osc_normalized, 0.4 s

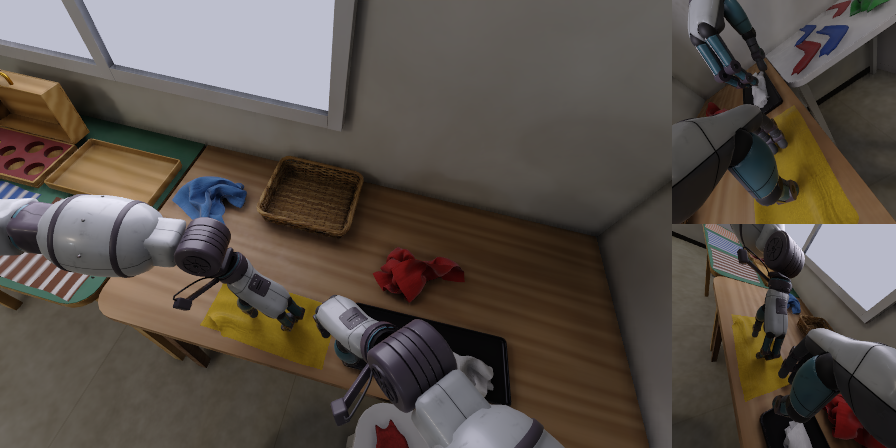R 621 -149 132, 0 -1 -100, 53 85 -1, 31, tips 21 32 153, 30 84 155, 6 84 155. L 625 17 27, 0 1 -100, -21 98 1, 59, tips 21 -18 153, 30 -98 154, 5 -98 155. Base. Camera 440 -192 777, 54 22 -81, 46 -89 7

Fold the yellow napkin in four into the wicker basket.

[0.000, 0.000, 0.000, 0.000, 0.000, 0.000, 0.47, 0.000, 0.000, 0.000, 0.000, 0.000, 0.000, 0.000, 0.000, 0.000, 0.000, -0.001, -0.020, 0.000, 0.000, 0.000, 0.01, 0.000, 0.000, 0.000, 0.000, 0.000, 0.000, 0.000, 0.000, 0.000, 0.000, 0.000, 0.000]
